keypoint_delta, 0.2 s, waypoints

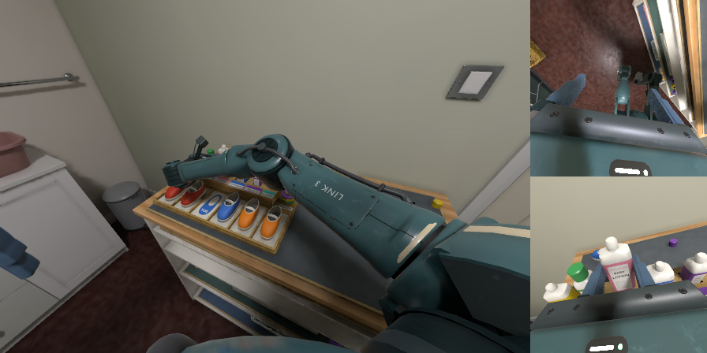R -149 328 576, 43 25 87, 90 0 -45, 45. L -342 210 83, 0 100 0, 90 0 43, 110. Base. Camera 462, 0 59 81, 100 0 0

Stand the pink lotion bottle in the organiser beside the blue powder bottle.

R500501500506501497494501503 L500500500 B500499500
